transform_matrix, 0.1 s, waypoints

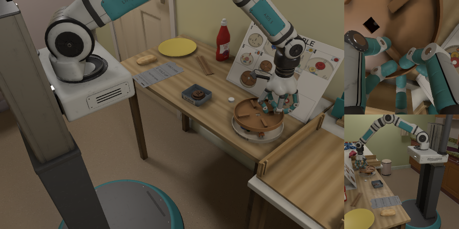R 631 -249 73, 0 0 -100, 91 -42 0, 49, tips 0 -38 146, 8 -3 135, 19 23 145, -18 24 145, -12 -8 137. Camera -94 -761 773, 38 66 -65, 84 -54 -7
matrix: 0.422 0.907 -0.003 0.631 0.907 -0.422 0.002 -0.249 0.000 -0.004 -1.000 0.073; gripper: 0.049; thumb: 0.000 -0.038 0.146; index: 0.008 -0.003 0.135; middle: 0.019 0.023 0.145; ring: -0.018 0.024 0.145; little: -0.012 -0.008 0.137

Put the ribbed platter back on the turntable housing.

matrix: 0.422 0.907 -0.004 0.631 0.907 -0.422 0.001 -0.249 0.000 -0.004 -1.000 0.072; gripper: 0.034; thumb: 0.000 -0.012 0.135; middle: 0.007 0.006 0.135; ring: -0.012 0.005 0.137; little: -0.001 -0.009 0.130
